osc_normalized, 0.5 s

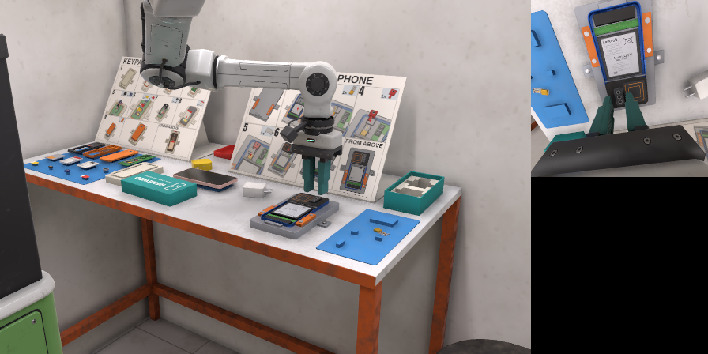R 637 -62 57, 0 0 -100, 3 100 0, 24. Base. Camera -297 -547 432, 79 52 -32, 55 -84 -1

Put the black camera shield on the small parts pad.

[-0.003, 0.005, -0.104, 0.000, 0.000, 0.000, 0.50, 0.000, 0.000, 0.000]
